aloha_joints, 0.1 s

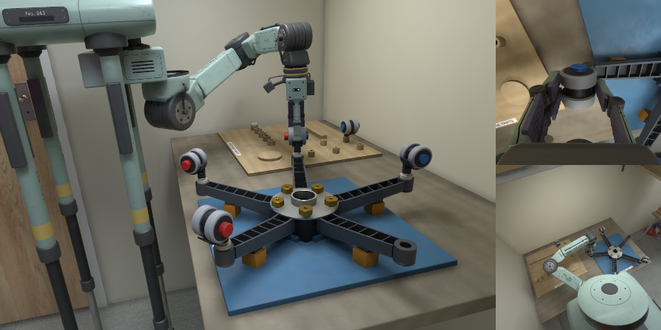R joints -41 111 70 123 -118 -94 -67, 549 -164 149, 1 0 -100, -35 -94 0, 49. Torso joints 593. Base. Camera 181 -1066 419, 23 91 -35, 96 -26 -6
[-0.712, 1.938, 1.223, 2.151, -2.056, -1.640, -1.166, 0.41, 0.593, 0.000, 0.000, 0.000]

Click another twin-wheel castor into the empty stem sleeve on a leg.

[-0.709, 1.936, 1.228, 2.150, -2.058, -1.642, -1.167, 0.33, 0.592, 0.000, 0.000, 0.000]
